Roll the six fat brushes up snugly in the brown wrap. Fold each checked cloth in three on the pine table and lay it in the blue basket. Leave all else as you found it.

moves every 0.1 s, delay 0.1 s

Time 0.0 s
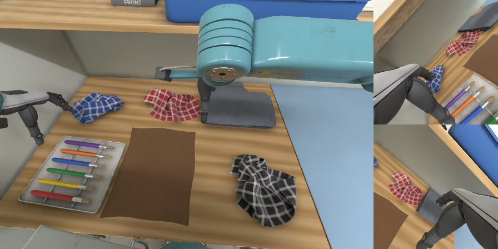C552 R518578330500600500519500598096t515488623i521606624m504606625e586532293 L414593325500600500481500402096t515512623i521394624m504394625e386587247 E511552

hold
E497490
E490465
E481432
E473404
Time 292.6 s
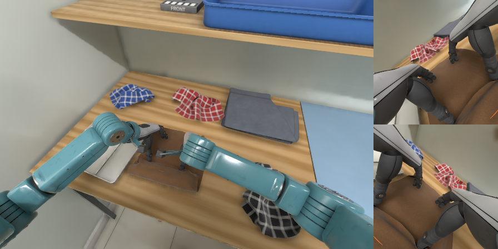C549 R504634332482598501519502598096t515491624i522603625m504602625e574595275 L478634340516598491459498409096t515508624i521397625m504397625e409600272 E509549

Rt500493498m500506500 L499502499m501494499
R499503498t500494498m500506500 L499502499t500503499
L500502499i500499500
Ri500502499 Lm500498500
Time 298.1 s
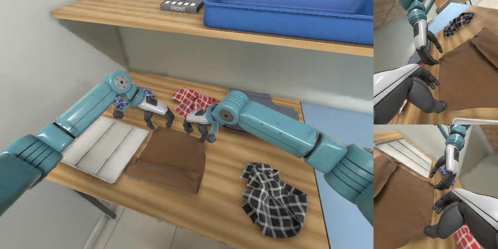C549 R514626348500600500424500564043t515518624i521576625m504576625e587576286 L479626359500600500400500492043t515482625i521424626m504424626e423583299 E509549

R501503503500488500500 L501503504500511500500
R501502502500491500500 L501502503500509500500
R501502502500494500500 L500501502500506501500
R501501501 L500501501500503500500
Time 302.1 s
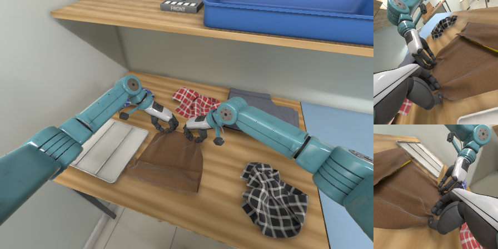C549 R513635350500600501413499550017t516535622i521564624m504569624e582578286 L483635361500600501400500508015t516464621i521437623m504430624e431583302 E509549

Lt499505502m500503501
Rt500495501 Lt500504501m500502501
Rt499493502i500503501m500500501 L499505500t500505501i500496501m500501501
Rt499491502i500504501m500501501 Lt500507501i500495501m500500501
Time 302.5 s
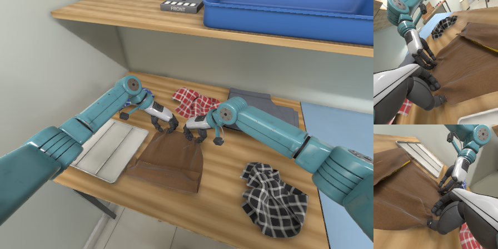C549 R513635350500600501413499550020t516532623i521566625m504568625e582578286 L483635361501600501400501508022t515470623i521435624m504431625e431583302 E509549

Rt499491502i500504501m500502501 Lt500507501
Rt500491501 L498504500t500507501i500495501m500499500
Rt500491501 Lt500506501
Rt500491501 Li500496501m500499501
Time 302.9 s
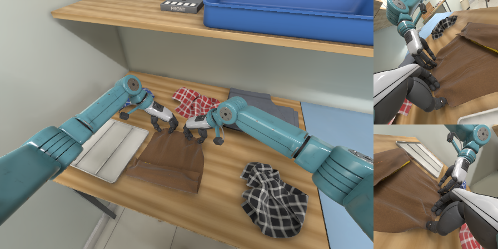C549 R513635350500600500413500550028t515526624i521569625m504569625e582578286 L483635361500600501400500508030t515475624i521432625m504430625e431583302 E509549

R502505500i500502500 Lt500504501i501496501
R501504500t500500501i500498500m500499500 Lt500500501i500498500m500499500
Rt501507499i500494499m500497499 L500505500t501492498i500503499m500502499
Rt501513498i500491498m500495499 L500504500t501484496i500509498m500504498
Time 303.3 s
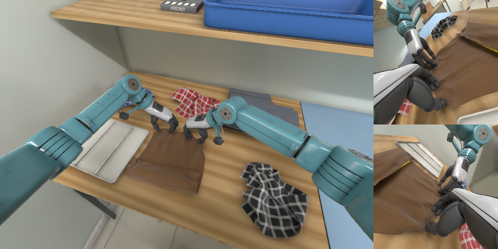C549 R514635350500600500413500550025t515527624i521566625m504568625e582578286 L482635361500600501400500508027t515474624i521432624m504430625e431583302 E509549

Rt501515497i500491498m500495499 Lt502481495i500511498m500506499
R500504501t501514496i499492498m500495499
Rt501508498m500496499 L500503500t500492498i500505499m500504500
Rt500501500i500499500m500497500 Lt500497500m500505500
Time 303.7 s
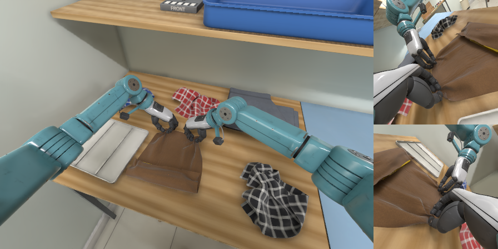C549 R513635350500600500413500550005t516541621i520557623m504564624e582578286 L483635361500600501400500508004t517457620i521442623m504434624e431583302 E509549

R501503500t500496502i500501501 L499504500t499501501i500501500m500504500
R501504500t499494502i500502501 Lt499504502i500499501m500503500
Ri500502501 Lt499505502i500498501
Rt499495502m500499501 Lt499506502i500498501
R502505500i500502501 Lt500505502i500497501m500502501
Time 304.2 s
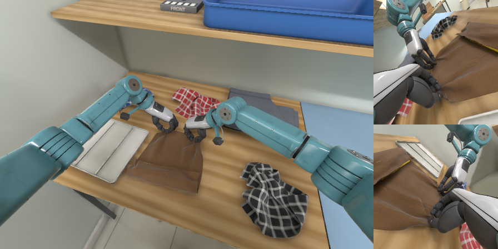C549 R513635350500600501413499550008t516538622i521559624m504563624e582578286 L483635361500600501400500508008t516461622i521441623m504435624e431583302 E509549

Rt500495502 L498505500t500504501
Rt500495501i500503500m499500500 L499505500t500505501i500497501m500501500
R501505500t499494502i501502501m500499501 Lt500502501m500499500
Rt499494502i501502501 L499505500t500496500i500501500m500501500
Rt500496501i500502500m500500501 Lt501490497i500505498m500503499
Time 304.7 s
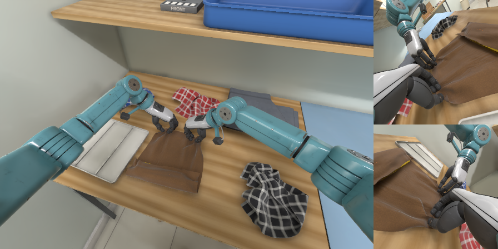C549 R513635350500600501413499550012t515535623i521561625m504563625e582578286 L483635361500600501400500508012t515464623i521439624m504435624e431583302 E509549

Rt500503499i500498499m500499499 L500504500t501487496i500508498m500505499
R501505500t501507498i500495498m500497498 Lt501489496m500505499
R501504500t501512496i500491497m500495498
Rt501514495i499491497m500494498 L499504500t501492497i499506498m500504499
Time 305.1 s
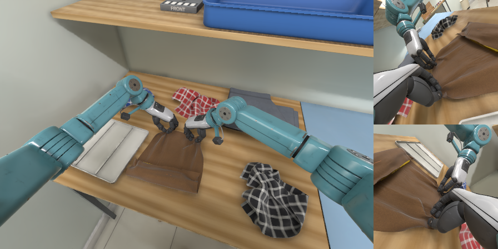C549 R513635350500600500413500550006t516539622i521559624m504561624e581578286 L484635361500600501400500508002t516457621i521443623m504438624e431583302 E509549

hold
R501503500t501508497 L500504500t501491497m500503499
R500504501 Li500507498
hold
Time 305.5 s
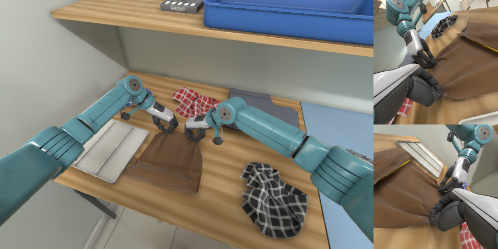C549 R513635350500600500413500550000t516543621i520556623m504557623e581578286 L484635361500600501400500508000t516457622i521443624m504440623e431583302 E509549

Rt501508497i500494498m500499500 L500505500m500503500
Lt501490496i499507498
L500505500i499507498
Ri500493498
L500504500i499508497m500502499
Rt501509497
Rm500499500 Lt502489496
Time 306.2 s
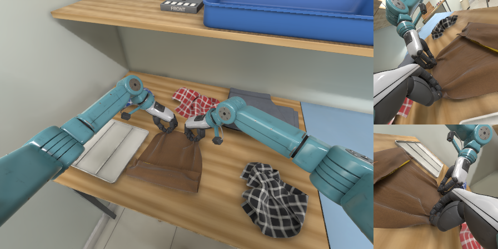C549 R513635350500600500413500550000t516543622i521556624m504556624e581578287 L484635361500600501400500508000t515457622i520443624m504442624e432583302 E509549

hold
Rm500498500
Ri499493498
Rt501510497
hold
R501504500t502512495i500491497m500497499 L499503500t502487495i500509497m500503499
R503501500t502513495i500490497 L498501500i500510497
R505497500 L496497500
R506491499i499489496m500497499 L493491499499501500500t502486494m500504499
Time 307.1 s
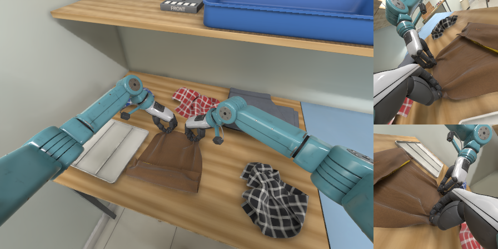C549 R514634350500600500413500550000t516544622i522557625m504556624e582578286 L483634361500600500400500508000t515456622i521443625m504442624e431583302 E509549

R505485497t502514494i499488495m500496498 L493485497i499511496
R504482496 L494481497
R502480495 L494480496t502487495i499513495m501503499
R499478494 L497479494t502490496
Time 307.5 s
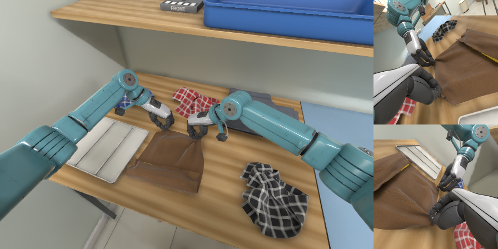C549 R515627348500600500414500550000t516544622i522557625m504555623e586576286 L481627359500600500400500509000t515452620i521444624m504445623e427582302 E509549

R498479493 L498479492
R498484493 L498484493t500506504i500502501m500501502
hold
L500499499t500504503i500504501m499502502
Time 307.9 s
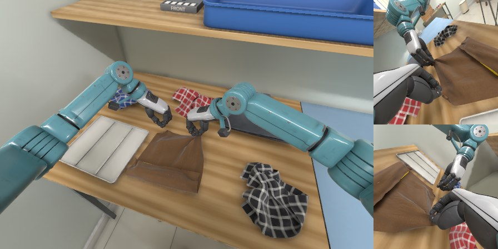C549 R515621346500600500414500550000t516544622i522557625m504554623e588574286 L480621357500600500400500509000t514456624i521445626m505445625e423581301 E509549

L500500500i500505500m500504501
R499500500 Lt501495498i500505498m500502499
R500500500 Lt502488496i499510496m500504498
Lt502487495i499510496m500504498
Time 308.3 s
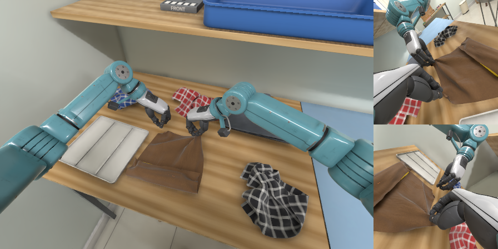C549 R514621346500600500413500550000t516544622i522557625m504554623e588574286 L480621357500600500400500509000t514456624i521448626m504448625e423581301 E509549

Lt502492498i499506498m500502499
Lt501497499i499503499m500501500
Lm500500499
Lt501498499i500503499
Lt501497499
Lm500501500
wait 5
R500502501 L501502500
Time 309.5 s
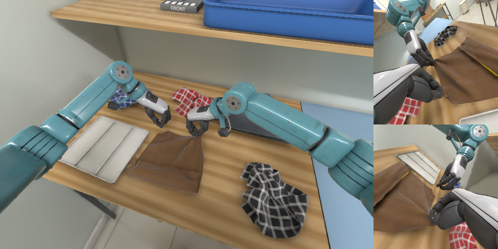C549 R515621346500600500414500550000t516544622i522557625m504554623e588574286 L480621357500600500400500509000t514457624i522448626m504448625e423581301 E509549

R500506501 L502504499t501503500i500497500m500496501
R500510502 L504507498t501516501i501484502m500486501
R501513503 L505510498t501523501i501478501m500475501
R501515504 L505511497t500526500i499480500m500480500
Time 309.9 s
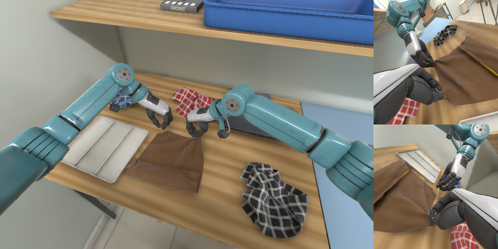C549 R515624347500600500413500550000t516544622i522557625m504554623e587575286 L481623356500600500400500509020t515469625i522434627m504435626e424582300 E509549

R500515504 L505511497t500517499i499486498m500486499
R500511503 L504508498
R500507502 L502505499
R500504501 L501503500
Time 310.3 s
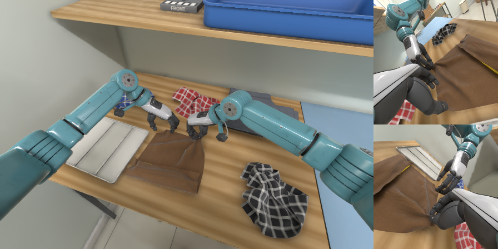C549 R515630348500600500413500550000t516544622i522557625m504554623e585577286 L483627355500600500400500509050t515486624i521421625m504421625e425584300 E509549

hold
L500500500
hold
hold
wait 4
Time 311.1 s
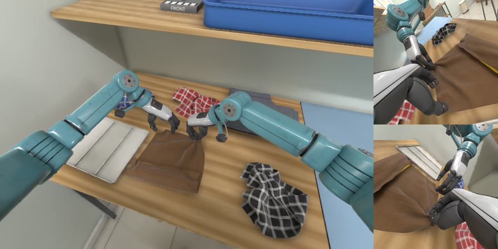C549 R515630348500600500413500550000t516544622i522557625m504554623e585577286 L483627355500600500400500509051t515486624i521421625m504421625e425584300 E509549

L500502500
L500504500
L500507500500499500500
L501510500
L501511499
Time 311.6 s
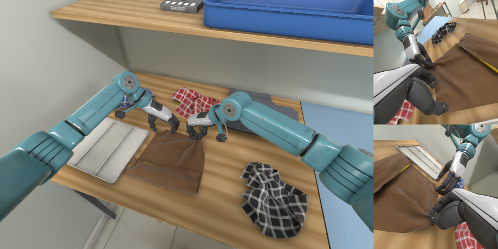C549 R515630348500600500414500550000t516544622i522557625m504554623e585577286 L483630355500600500400500508051t515486624i521421625m504421625e426585299 E509549

L501510499
L501508500501500500500
L501505500
L500502500
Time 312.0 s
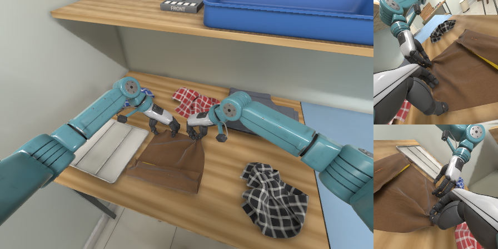C549 R515630348500600500414500550000t516544622i522557625m504554623e585577286 L483633355500600500400500508051t515486624i521421625m504421625e426586298 E509549

L500501500
hold
L500500500
hold
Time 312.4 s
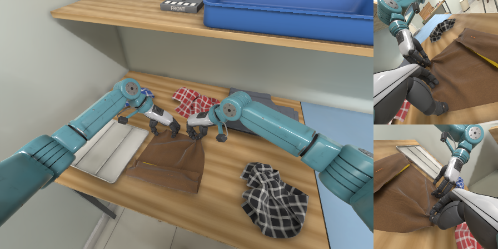C549 R515630348500600500414500550000t516544622i522557625m504554623e585577286 L483634355500600501400500508051t515486624i521421625m504421625e426586298 E509549

hold
hold
L500502500
L500504500
L500504500
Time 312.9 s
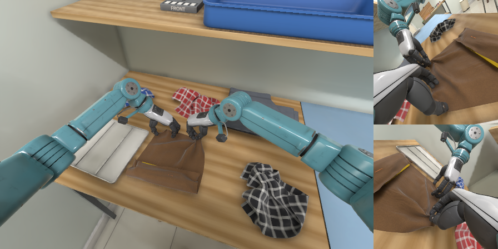C549 R515630348500600500414500550000t516544622i522557625m504554623e585577286 L483634355500600501400500508051t515486624i521421625m504421625e426586298 E509549

L500503500
L500504500
hold
hold
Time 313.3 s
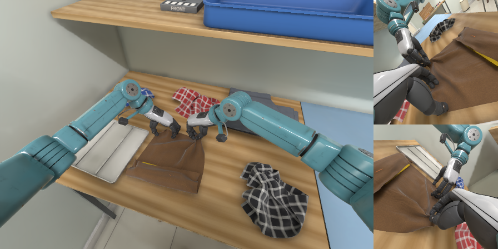C549 R515630348500600500414500550000t516544622i522557625m504554623e585577286 L484635355500600501400500508050t515486624i522421625m504421625e427586298 E509549

L499504500
Lt500499500i499499500
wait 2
Lm501499501
Lt501497500i500501500m501500500
L500504500t501490500i500506500m500503500
Lt501483498i500510499m500505499
Lt501482497i500512499m500506499
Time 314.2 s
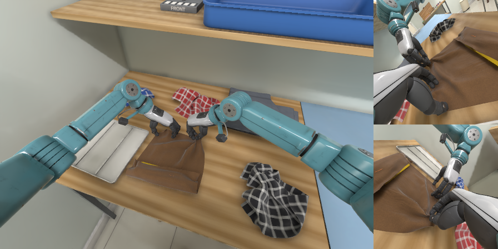C549 R515630348500600500413500550000t516544622i522557625m504554623e585577286 L484635355500600501400500508040t515479624i521425625m504423625e427586298 E509549

Lt501485497i500510498m500507499
Lt500495499i500506499
L499503500t500501501i500503500m500504500
L499503500t499505502i500500501m500502501
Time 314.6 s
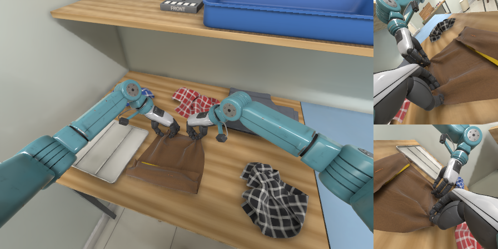C549 R515630348500600500414500550000t516544622i522557625m504554623e585577286 L484635355500600501400500508020t516466622i521433624m504430624e427586298 E509549

L499504500
Lt499504501
hold
Lt500505501i500498501m500499501
Lt500507501i500496501m500498501
Lt500507501
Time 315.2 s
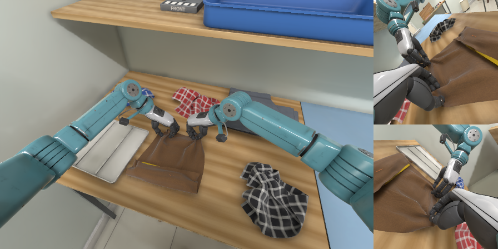C549 R515630348500600500414500550000t516544622i522557625m504554623e585577286 L484635355501600501400501508024t516471623i521433624m504431625e427586298 E509549

L499505500t499504501i500498501m500500501
L500504500
Li500498501
Lt500493499i500503499m500502499
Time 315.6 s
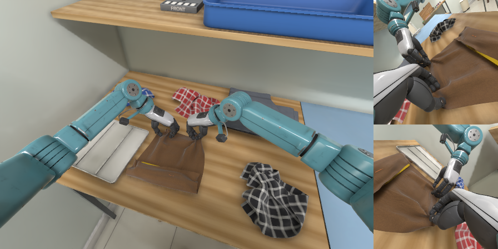C549 R515630348500600500414500550000t516544622i522557625m504554623e585577286 L484635355500600501400500508028t515475624i521433625m504432625e427586299 E509549

Lt501486497i500507498m500504499
Lt501482495i500510497m500505498
Lt501485496i500509498m500505499
L499503499i500507498m500504499
